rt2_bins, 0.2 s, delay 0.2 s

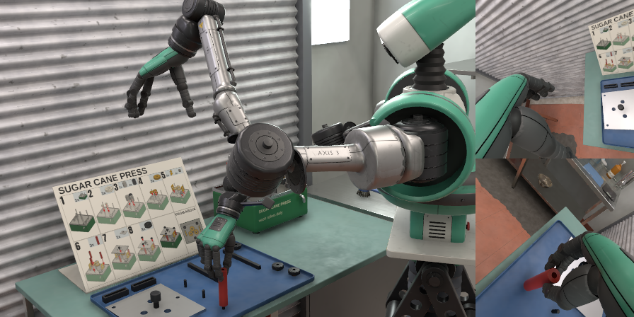R 459 62 101, 1 0 -100, 27 96 0, 13, tips 15 30 124, 24 60 125, 7 56 125, -10 41 64, -21 39 57. L 505 208 526, 0 0 -100, -100 0 0, 96, tips 15 12 123, 21 -106 124, 4 -106 125, -13 -107 122, -28 -104 102. Base. Camera -28 1253 739, 33 -91 -26, -94 -33 -4

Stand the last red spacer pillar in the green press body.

0 128 100 149 128 128 123 255 128 130 128 128 128 128 128 127 128 128 128 127 128 128 127 128 128 128 128 128 128 0 128 128 128 128 128 128 128 128 128 128 128 128 128 128 128 128 128 128
